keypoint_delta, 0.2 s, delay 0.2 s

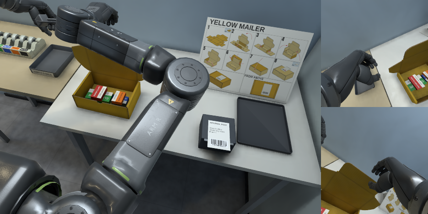R -179 393 662, 12 87 48, 13 -50 86, 30, tips 15 24 124, 21 69 126, 4 69 125, -12 70 122, -27 72 109. L -396 449 739, 33 94 -9, -25 0 -97, 25, tips 15 -27 124, 21 -67 125, 4 -67 125, -12 -67 122, -28 -70 109. Base. Camera 712, 2 77 64, 100 -3 0

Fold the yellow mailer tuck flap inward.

R505522516501497504499502496t500501500i500497500m500498500r500498500l499498500 L500500500499500496501500504t500501500i500500501m500500500r500499500l500500500 B500500500
